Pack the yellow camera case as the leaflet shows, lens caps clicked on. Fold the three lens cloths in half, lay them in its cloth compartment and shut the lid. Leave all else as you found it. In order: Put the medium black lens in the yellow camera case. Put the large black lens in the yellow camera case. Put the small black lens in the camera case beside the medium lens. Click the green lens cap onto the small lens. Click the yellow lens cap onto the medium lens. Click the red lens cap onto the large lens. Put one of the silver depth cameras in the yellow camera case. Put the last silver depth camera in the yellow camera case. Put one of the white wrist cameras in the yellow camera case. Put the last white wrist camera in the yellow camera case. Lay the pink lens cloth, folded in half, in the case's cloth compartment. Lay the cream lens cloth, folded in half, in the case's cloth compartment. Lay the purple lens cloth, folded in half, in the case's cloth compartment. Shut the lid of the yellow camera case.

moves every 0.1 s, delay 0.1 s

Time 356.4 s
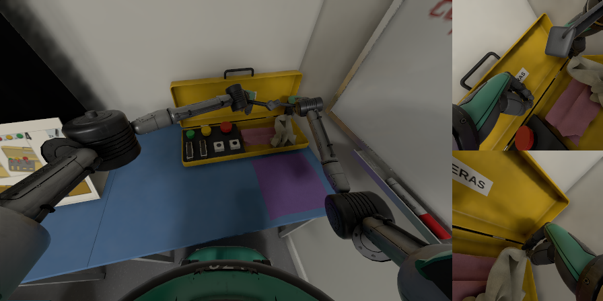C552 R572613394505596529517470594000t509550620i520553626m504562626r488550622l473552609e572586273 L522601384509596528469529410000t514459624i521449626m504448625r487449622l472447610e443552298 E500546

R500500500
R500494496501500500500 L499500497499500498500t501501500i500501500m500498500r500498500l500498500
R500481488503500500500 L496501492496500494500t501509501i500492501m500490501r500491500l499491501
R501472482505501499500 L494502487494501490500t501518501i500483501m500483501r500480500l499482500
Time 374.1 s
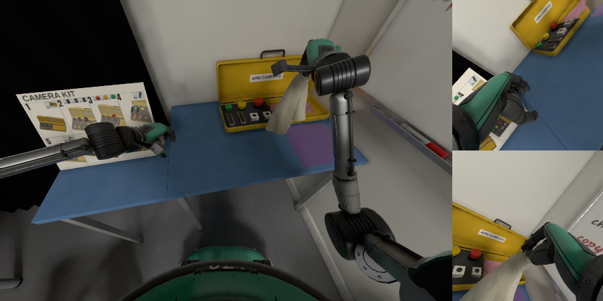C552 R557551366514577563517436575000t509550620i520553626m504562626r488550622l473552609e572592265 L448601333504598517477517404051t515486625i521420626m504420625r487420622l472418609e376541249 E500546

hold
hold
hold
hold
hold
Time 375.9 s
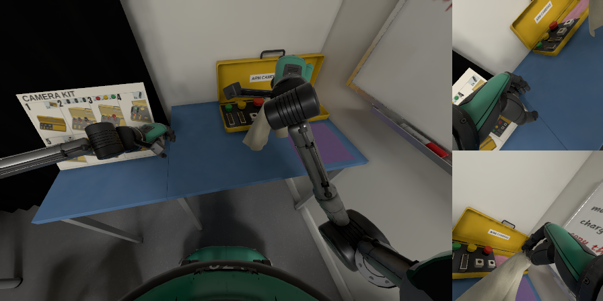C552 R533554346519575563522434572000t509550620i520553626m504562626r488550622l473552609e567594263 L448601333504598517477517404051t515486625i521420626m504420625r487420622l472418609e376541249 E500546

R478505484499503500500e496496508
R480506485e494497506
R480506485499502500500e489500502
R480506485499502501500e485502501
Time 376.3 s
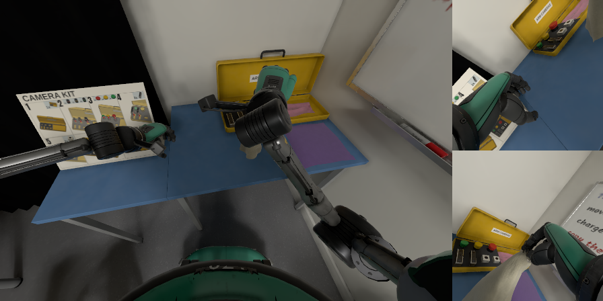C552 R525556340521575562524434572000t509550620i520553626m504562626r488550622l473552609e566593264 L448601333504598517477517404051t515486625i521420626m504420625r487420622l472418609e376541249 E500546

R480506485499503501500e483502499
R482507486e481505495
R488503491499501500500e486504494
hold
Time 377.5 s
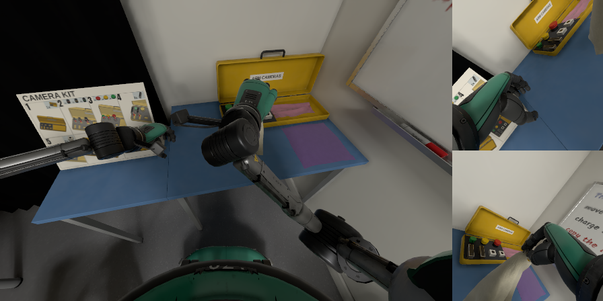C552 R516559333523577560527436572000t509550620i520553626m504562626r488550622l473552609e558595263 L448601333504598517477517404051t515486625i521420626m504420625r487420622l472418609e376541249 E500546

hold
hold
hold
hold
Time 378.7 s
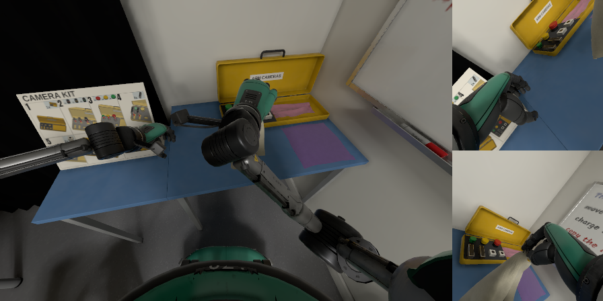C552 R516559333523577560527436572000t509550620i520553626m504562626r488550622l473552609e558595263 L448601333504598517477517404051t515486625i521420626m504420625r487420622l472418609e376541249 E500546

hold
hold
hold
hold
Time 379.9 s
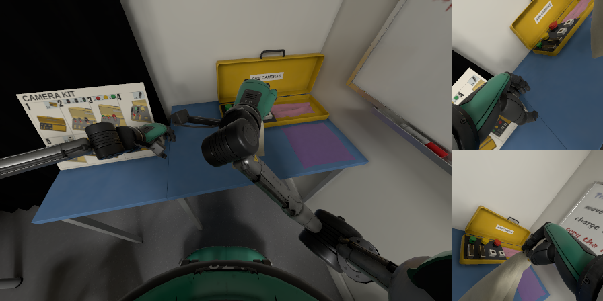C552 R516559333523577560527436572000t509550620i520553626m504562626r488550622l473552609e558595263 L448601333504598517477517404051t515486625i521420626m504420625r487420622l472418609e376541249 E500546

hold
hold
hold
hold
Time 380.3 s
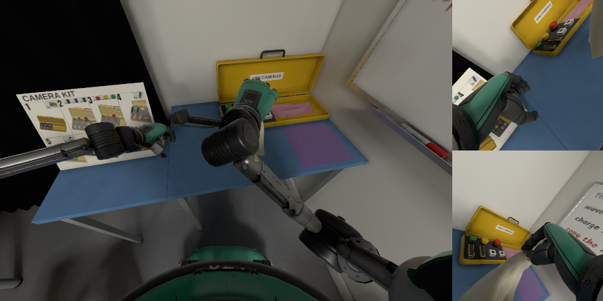C552 R516559333523577560527436572000t509550620i520553626m504562626r488550622l473552609e558595263 L448601333504598517477517404051t515486625i521420626m504420625r487420622l472418609e376541249 E500546

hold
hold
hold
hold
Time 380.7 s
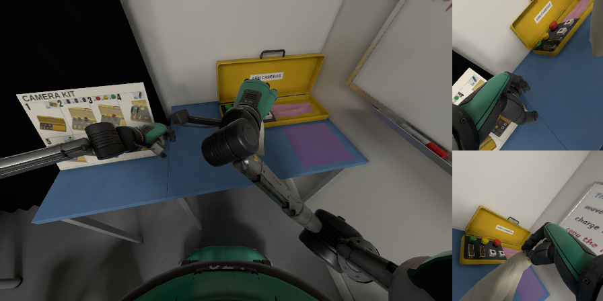C552 R516559333523577560527436572000t509550620i520553626m504562626r488550622l473552609e558595263 L448601333504598517477517404051t515486625i521420626m504420625r487420622l472418609e376541249 E500546

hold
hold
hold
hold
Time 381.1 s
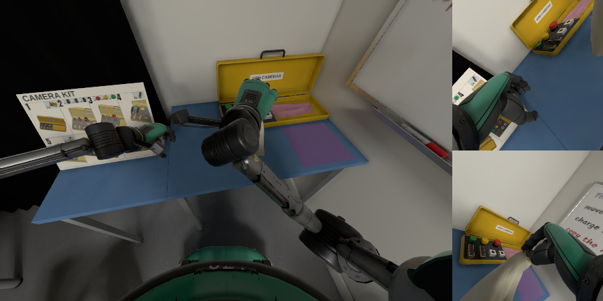C552 R516559333523577560527436572000t509550620i520553626m504562626r488550622l473552609e558595263 L448601333504598517477517404051t515486625i521420626m504420625r487420622l472418609e376541249 E500546

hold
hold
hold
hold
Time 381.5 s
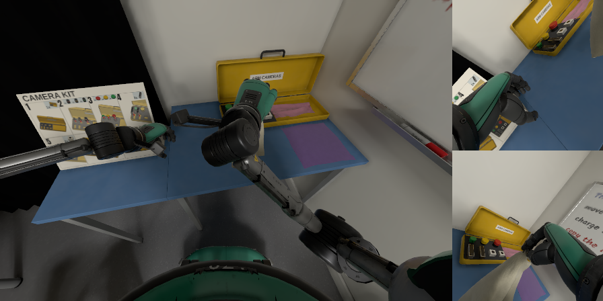C552 R516559333523577560527436572000t509550620i520553626m504562626r488550622l473552609e558595263 L448601333504598517477517404051t515486625i521420626m504420625r487420622l472418609e376541249 E500546

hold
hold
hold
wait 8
R503506505499500500500
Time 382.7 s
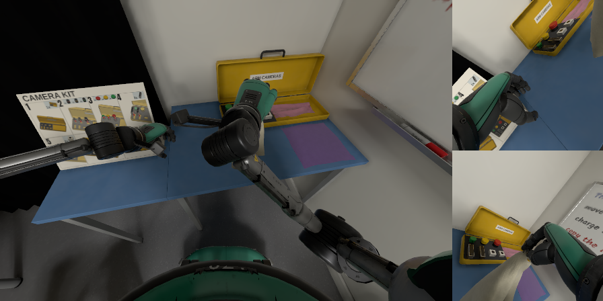C552 R516559333523577560527436572000t509550620i520553626m504562626r488550622l473552609e558595263 L448601333504598517477517404051t515486625i521420626m504420625r487420622l472418609e376541249 E500546

R506512509498500501500
R508515512497501501500
R508514512497500501500
R508515513497500501500
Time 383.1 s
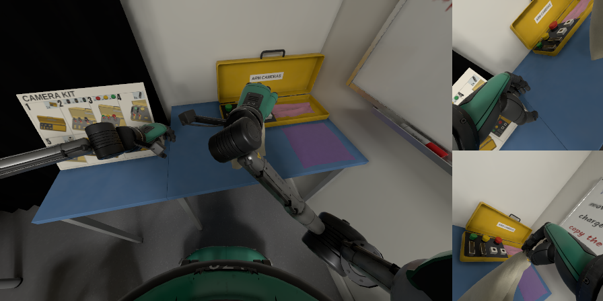C552 R518565337522579557528439574000t509550620i520553626m504562626r488550622l473552609e560596261 L448601333504598517477517404051t515486625i521420626m504420625r487420622l472418609e376541249 E500546

R509515513497500502500
R511516515497500502500
R511516516496500502500e510500499
R512517517496500501500e513497503
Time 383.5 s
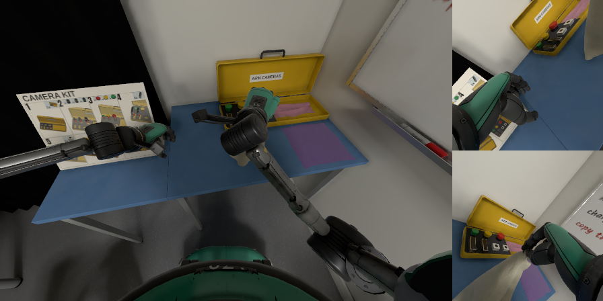C552 R522571342520582554529443577000t509550620i520553626m504562626r488550622l473552609e562596259 L448601333504598517477517404051t515486625i521420626m504420625r487420622l472418609e376541249 E500546

R513517518496500501500e513497503
R514518519496500502500e510498501
R514518519496500502500
R514518519496500502500
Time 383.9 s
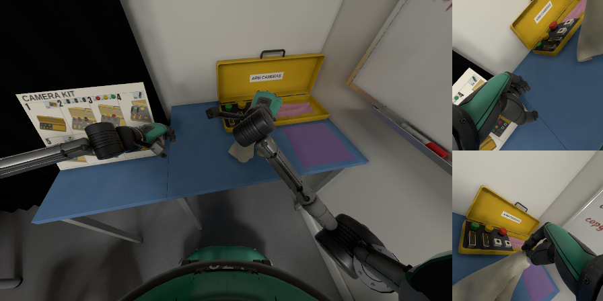C552 R527579350518586548530448580000t509550620i520553626m504562626r488550622l473552609e567595260 L448601333504598517477517404051t515486625i521420626m504420625r487420622l472418609e376541249 E500546

R513519519495500502500
R513519519495499502500
R513519519495499502500
R514520519495499502500
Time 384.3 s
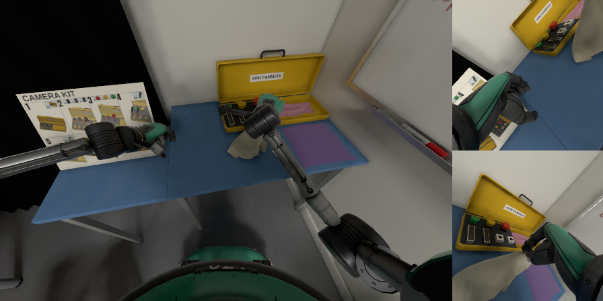C552 R533588358516589542531455584000t509550620i520553626m504562626r488550622l473552609e569595261 L448601333504598517477517404051t515486625i521420626m504420625r487420622l472418609e376541249 E500546

R514520519495499502500
R513520519495499502500
R512520518495499502500
R513520518495499502500
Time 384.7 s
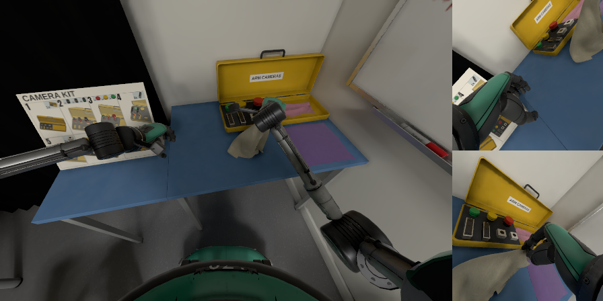C552 R538596366512593535531463588000t509550620i520553626m504562626r488550622l473552609e570594262 L448601333504598517477517404051t515486625i521420626m504420625r487420622l472418609e376541249 E500546

R513520518495499502500
R512519518495499502500
R511519517495499502500
R511518516496499501500
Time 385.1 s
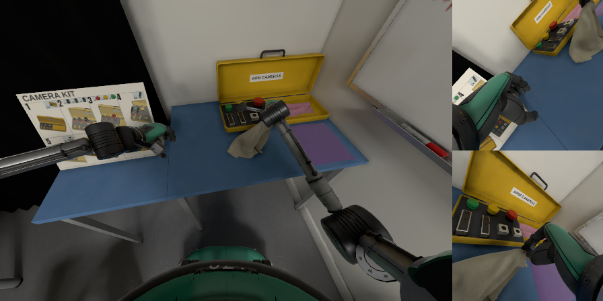C552 R543605373509596528531471591000t509550620i520553626m504562626r488550622l473552609e570592265 L448601333504598517477517404051t515486625i521420626m504420625r487420622l472418609e376541249 E500546

R511517515496498501500e504493509
R510516513496498501500
R510515513496498502500
R509516512496498502500
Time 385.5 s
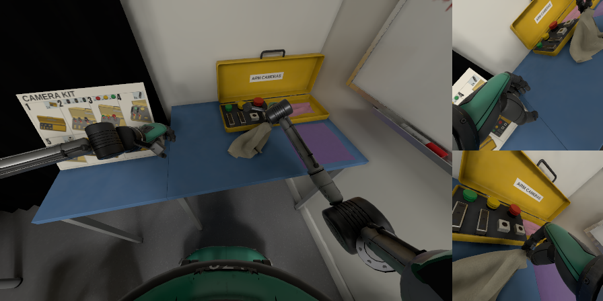C552 R548613379507597521529477593000t509550620i520553626m504562626r488550622l473552609e571589269 L448601333504598517477517404051t515486625i521420626m504420625r487420622l472418609e376541249 E500546

R509515513496498501500
R509516512495498501500
R509515513495498501500
R509515512496498502500
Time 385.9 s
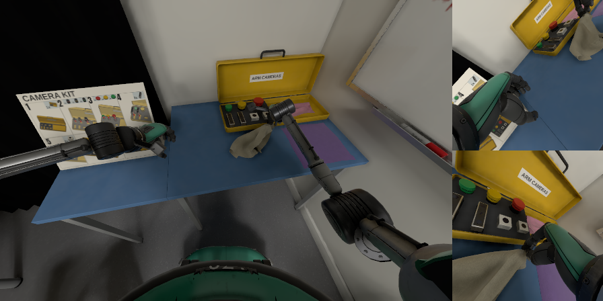C552 R551620384505599514527485595000t509550620i520553626m504562626r488550622l473552609e571587273 L448601333504598517477517404051t515486625i521420626m504420625r487420622l472418609e376541249 E500546

R508514511497498502500
R505509507498499501500
hold
hold
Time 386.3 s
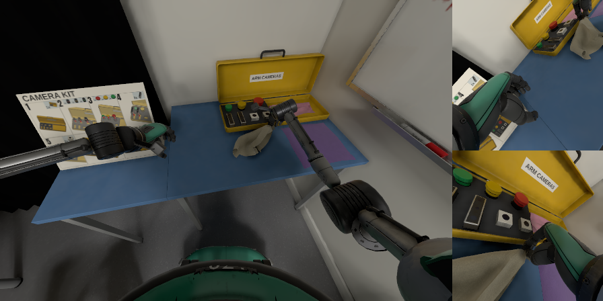C552 R554625388502599510525490596000t509550620i520553626m504562626r488550622l473552609e570583277 L448601333504598517477517404051t515486625i521420626m504420625r487420622l472418609e376541249 E500546

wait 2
R501500500
hold
R502500499 L505500500
R507499497499498500500 L517500501499499500500
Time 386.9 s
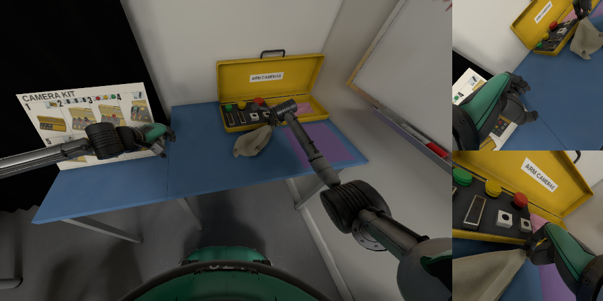C552 R554625388502599510525489596000t509550620i520553626m504562626r488550622l473552609e570583277 L448601333504598517477517404051t515486625i521420626m504420625r487420622l472418609e376541249 E500546

R511499495499496500500 L528501502499498500500
R513500495499495500500 L533501503
R513500495499495500500 L534501503499498501500
R513500495499495500500 L533501502
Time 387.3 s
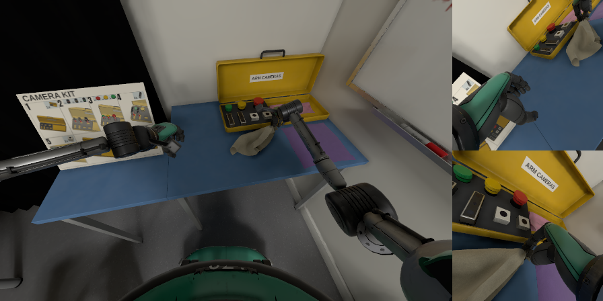C552 R558625386502600510520490597000t509550620i520553626m504562626r488550622l473552609e573584275 L458602334504599516479516404051t515486625i521420626m504420625r487420622l472418609e380546257 E500546

R512499495499495500500 L531501502499498500500
R512499495499495500500 L530501502499498500500
R513500494499495500500 L529501502499498500500e521509524
R513500494499495500500 L527501503499498501500
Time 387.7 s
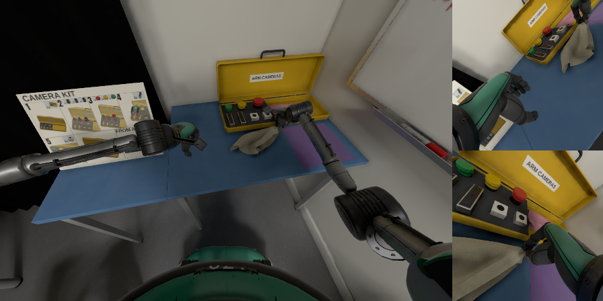C552 R563624384502600508513492599000t509550620i520553626m504562626r488550622l473552609e578584273 L471602335503599514481515403051t515486625i521420626m504420625r487420622l472418609e388552268 E500546

R512500493499495500500 L525502503499498501500
R511500492499495501500 L524502503499497500500
R511501491499495501500 L523502502499497500500
R511500491499495500500 L522502503499497500500
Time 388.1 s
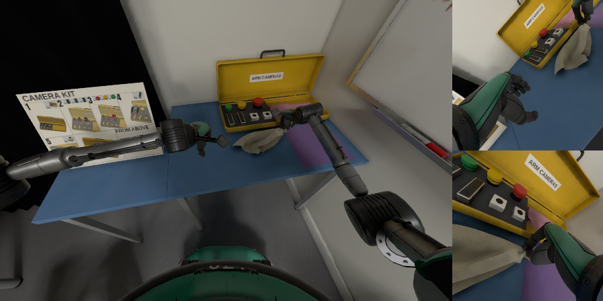C552 R568625381501600507506493600000t509550620i520553626m504562626r488550622l473552609e582584270 L482603337502599512485513402051t515486625i521420626m504420625r487420622l472418609e397556277 E500546

R512500491499495500500 L521503503499497500500
R511500491499495500500 L521503503499497500500
R511501490498495500500 L522502502499498500500e522503514
R511501490498495500500 L522502503499498500500
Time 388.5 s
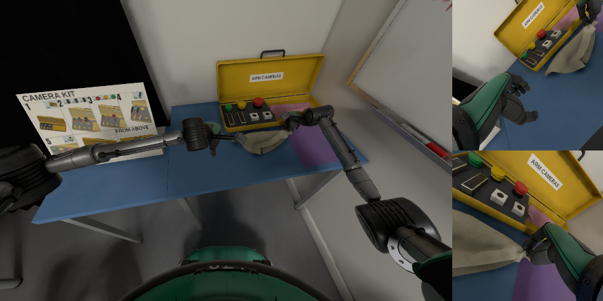C552 R573625377500600506498494600000t509550620i520553626m504562626r488550622l473552609e588584267 L492605338501599510490511401051t515486625i521420626m504420625r487420622l472418609e408560284 E500546

R511500490499495500500 L522502503499497500500
R511500490499494500500 L522502503499497500500
R510500491499495500500 L518502502
L510501501500499500500
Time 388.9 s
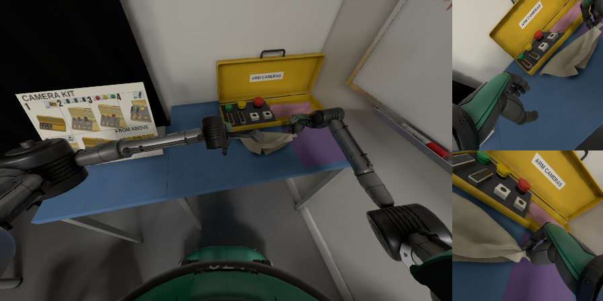C552 R577625373500600504491496600000t509550620i520553626m504562626r488550622l473552609e592583264 L500606339501600509493509401051t515486625i521420626m504420625r487420622l472418609e415561287 E500546

hold
R499500500
hold
R500500500500500501500 L504500502t500503500i500497500m500497500r500496500l500497500
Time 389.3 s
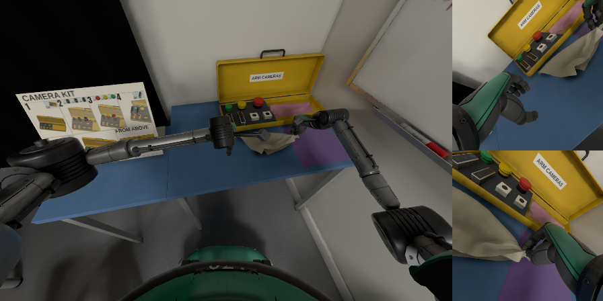C552 R579625372500600503489497599000t509550620i520553626m504562626r488550622l473552609e593583263 L502606340501600509494509401051t515486625i521420626m504420625r487420622l472418609e418561288 E500546

R501500500500500504500 L515502506499499500500
R502500500499500507500 L525504509498498500500
R502500500499500508500 L529505510e531500510
R502499500499499508500 L529505510499498501500
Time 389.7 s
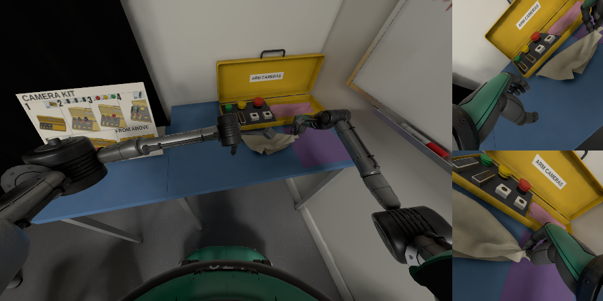C552 R579625372495600503489496599000t509550620i520553626m504562626r488550622l473552609e593583263 L508607342501600507495507400056t514489625i521417626m504417625r487417622l472415609e424562290 E500546

R501499500499499508500 L528505510499498500500
R501499500499500508500 L527506510498498500500
R501499500499500508500 L525506509
R502500500500500508500 L523507508499499500500
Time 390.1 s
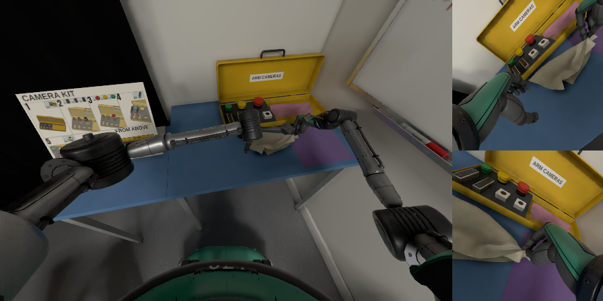C552 R579625372483599501489497599000t509550620i520553626m504562626r488550622l473552609e593583264 L520610347500600504498504400057t514489625i521417626m504417625r487416622l472415609e438562293 E500546

R502499500500500508500 L519509507499498500500
R501500499499500508500 L516511506
R501499500499499508500 L513512505500499499500
R501500500499499506500 L511512505500499499500
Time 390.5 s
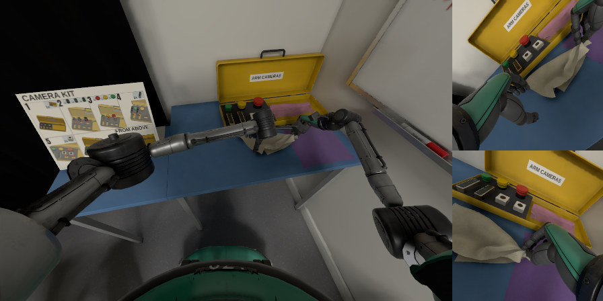C552 R579625372471596501489496599000t509550620i520552626m504562626r488550622l473552609e592583264 L528614350499600502500502400057t514489625i521417626m504417625r487416622l472415609e448563293 E500546

R501500500500500503500 L510512505e514497500
R500500500 L510512505500499500500e515492501
L511512505500498500500e516492501
L510511504
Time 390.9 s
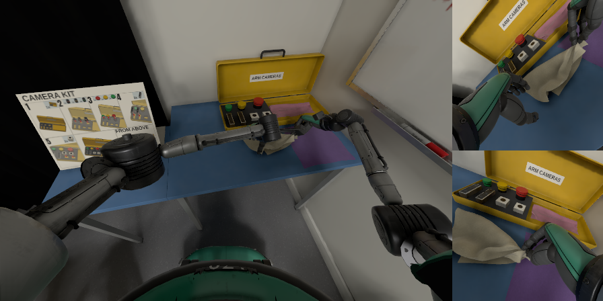C552 R579625372466594500489496599000t509550620i520552626m504562626r488550622l473552609e592582265 L532619352500600502501502400057t514489625i521417626m504417625r487416622l472415609e455562293 E500546

hold
hold
hold
hold
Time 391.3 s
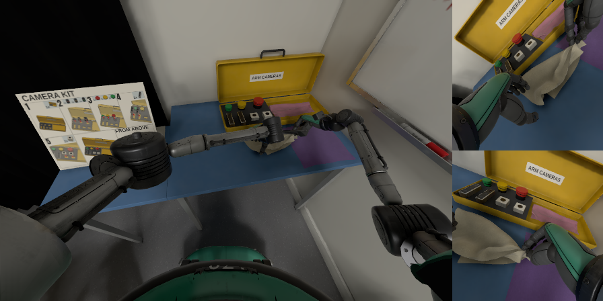C552 R579625372466594500489496599000t509550620i520552626m504562626r488550622l473552609e592582265 L535622353500600502503502400057t514489625i521417626m504417625r487416622l472415609e459561293 E500546

hold
R502500500500501497500 L497497498500503500500t501498500i500501500m500502500r500502500l500502500
R504500500500502494500 L493494497500506500500t501496500m500501500
R504499501500503492500 L491492497500507500500t501490499i500505500m500503500
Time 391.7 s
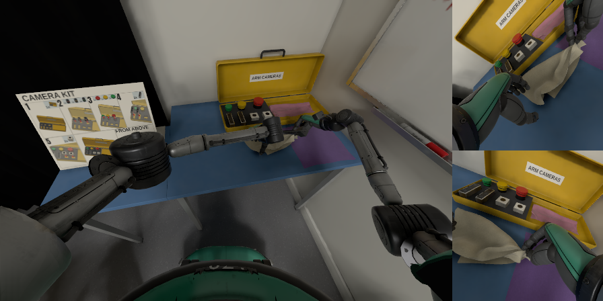C552 R579625372467595500489496599000t509550620i520552626m504562626r488550622l473552609e592582265 L535622353500600502501502400057t515489625i521417626m504417625r487417622l472415609e457561293 E500546

R504499501500503492500 L492492497499507500500t500498500i500501500m500501500
R505500501501503492500 L492493497499507500500t500502500
R505500500501502492500 L492493497500507500500i500499500
R504500500500502491500 L491493496500507500500
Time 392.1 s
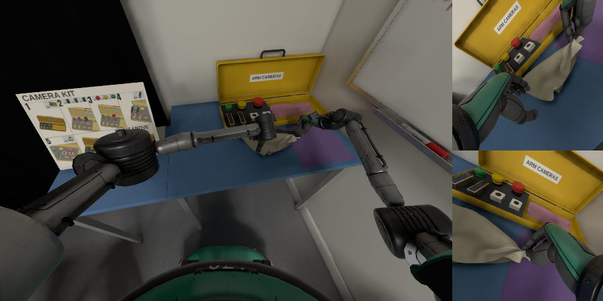C552 R582625372478598502493497600000t509550620i520552626m504562626r488550622l473552609e593582264 L531618352500600501491501400050t515484625i521420626m504419625r487418622l472417609e450561294 E500546

R504499501500503491500 L492492496500507500500
R504499502501503492500 L495495498
R504500501501502493500e503498499 L498498499500502500500
R503501500500502495500
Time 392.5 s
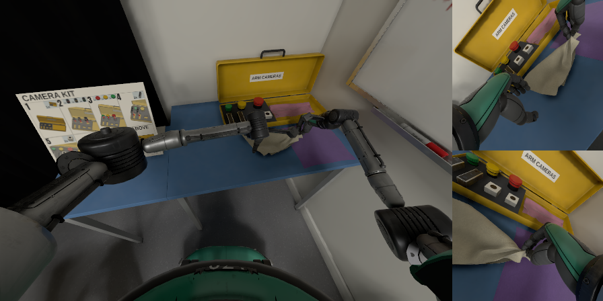C552 R584625373491600503496497600000t509550620i520553626m504562626r488550622l473552609e594582264 L528616350500600502482502402053t515487625i521419626m504419625r487418622l472417609e445560295 E500546

R502499500500501498500
hold
R500499500
hold
B500499500
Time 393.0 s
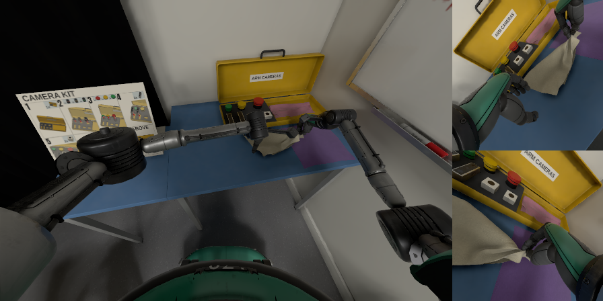C552 R585626373495600503498497600000t509550620i520553626m504562626r488550622l473552609e594582263 L528616350500600502481502402053t515487625i521419626m504419625r487418622l472417609e444560295 E500546

B502491500
B506476500
B510462501
B512456501
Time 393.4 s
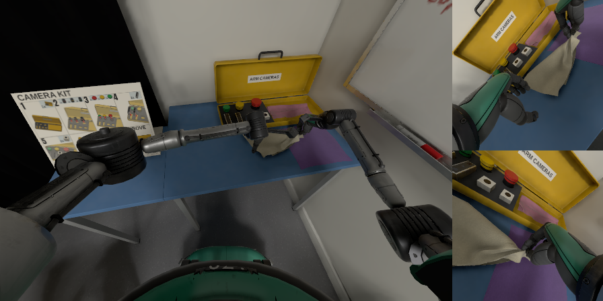C552 R586625373496600504497496600000t509550620i520553626m504562626r488550622l473552609e595582264 L529615350501600502482502402053t515487625i521419626m504419625r487418622l472417609e444560295 E500546

B511460500
B508473500
B503489500
hold
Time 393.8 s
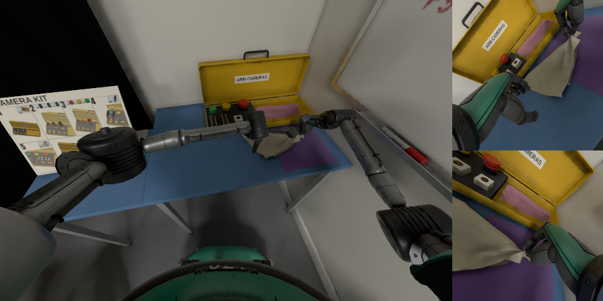C552 R584627373494600503498497600000t509550620i520553626m504562626r488550622l473552609e591582263 L527616350499600501481501402053t515487625i521419626m504419625r487418622l472417609e441560294 E500546

hold
hold
hold
hold
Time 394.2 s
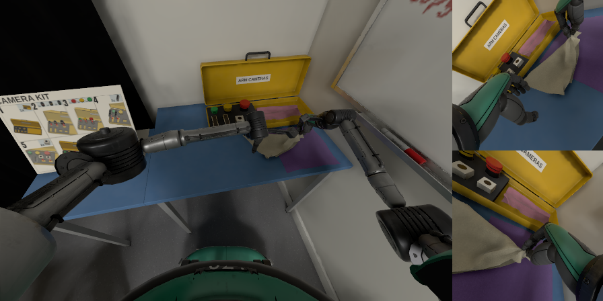C552 R585625373495600503497497600000t509550620i520553626m504562626r488550622l473552609e594582264 L528616350500600502482502402053t515487625i521419626m504419625r487418622l472417609e444560295 E500546

hold
hold
R495489498502501499500 L496499497502501499500
R492481497504501499500 L495499495504502499500
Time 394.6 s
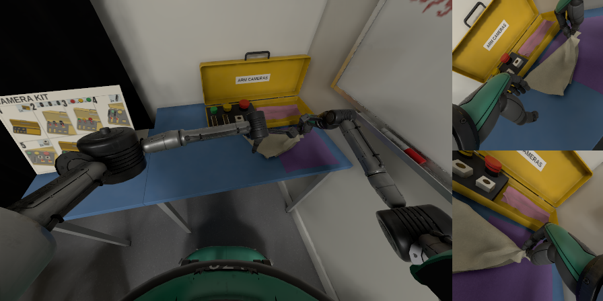C552 R585625373495600503498496600000t509550620i520553626m504562626r488550622l473552609e595582264 L528616350500600502481502402053t515487625i521419626m504419625r487418622l472417609e444560295 E500546

R490477496505501498500 L493498493505502499500
R489477495505501498500 L493498493505502499500
R489476496505502498500 L492498494505502499500
R489477496504502498500 L492498494505502499500
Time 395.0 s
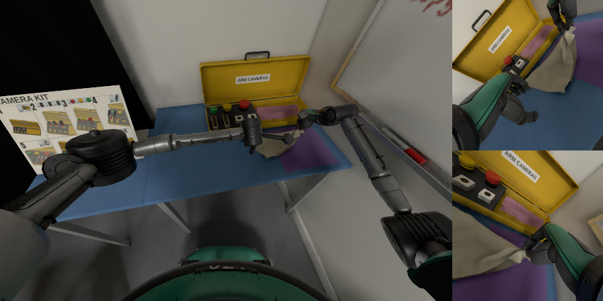C552 R581616372498599511499489599000t509550620i520553626m504562626r488550622l473552609e596583260 L525615348502600509478509403053t515487625i521419626m504419625r487418622l472417609e439561294 E500546

R489476497504501498500 L493499494505502498500
R488476496505501499500 L494499493505502498500
R487475495505501499500 L493499493505502499500
R485475495505501500500 L493498493505502499500
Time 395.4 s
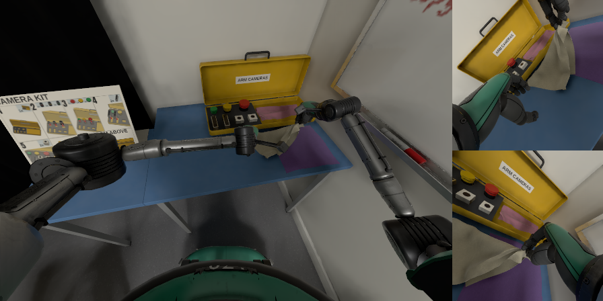C552 R576606370500598518501482598000t509550620i520553626m504562626r488550622l473552609e596583259 L522614345505599517476517404053t515487625i521419626m504419625r487418622l472417609e433562293 E500546

R484474495506501500500 L493498494505502499500
R483475495506501500500 L493498494505502499500
R482474495506501500500 L493499494505502499500
R482474494506501500500 L493499494504502499500
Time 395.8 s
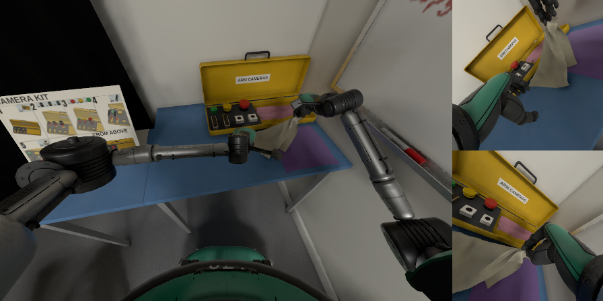C552 R569595369501597526502474596000t509550620i520553626m504562626r488550622l473552609e596584258 L520614343507597524473525407053t515487625i521419626m504419625r487418622l472417609e428563291 E500546

R482474494506501500500 L495499496502501499500
R484476495505501500500
R490485497503501500500
R497494499
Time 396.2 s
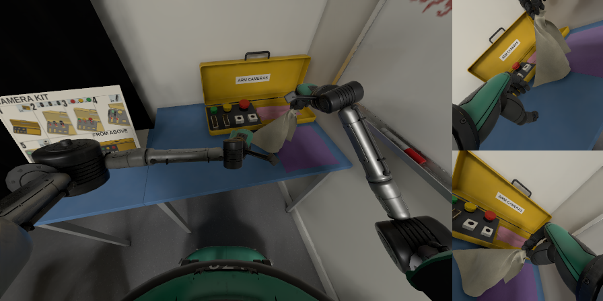C552 R562584367502594534504466594000t509550620i520552626m504562626r488550622l473552609e594585259 L518613342508596526473528408053t515487625i521419626m504419625r487418622l472417609e424563290 E500546

hold
R500500500
hold
hold
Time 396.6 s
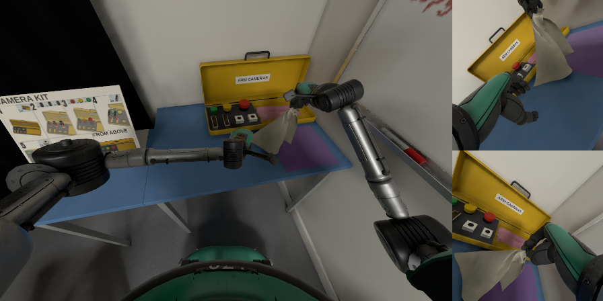C552 R562584367502594534504466594000t509550620i520552626m504562626r488550622l473552609e593585259 L518613342508596526473527408053t515487625i521419626m504419625r487418622l472417609e424563290 E500546

L501499500
hold
hold
hold
